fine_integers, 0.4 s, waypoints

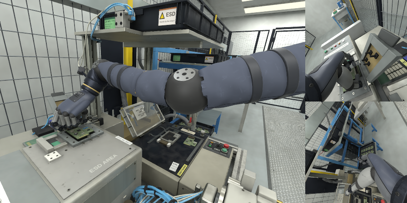R 496 1 1141, 58 80 -17, 72 -60 -36, 96, tips 15 -12 123, 21 106 124, 4 106 125, -13 107 122, -28 104 102. L 368 833 936, 11 11 -99, 71 -70 0, 17, tips 17 -24 107, 18 -66 108, 6 -45 64, -10 -42 58, -22 -41 53. Camera -99 648 1179, 94 -17 -30, -16 -99 5
49574,121,114135,-18589,-5391,-12951,9600,1495,-1202,12307,2111,10563,12425,395,10632,12533,-1254,10667,12163,-2814,10435,10223,36804,83268,93626,-28340,-11918,-2247,1668,1669,-2373,10651,1790,-6627,10810,621,-4454,6422,-968,-4249,5771,-2197,-4123,5259

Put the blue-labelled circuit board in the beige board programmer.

49576,125,114130,-18595,-5378,-12960,9600,1492,-1200,12307,2112,10562,12425,393,10631,12533,-1256,10666,12164,-2815,10434,10224,36807,83261,93874,-28341,-11915,-2249,133,1668,-2764,10448,1887,-5923,10514,621,-4454,6322,-985,-4350,5557,-2152,-4222,5095
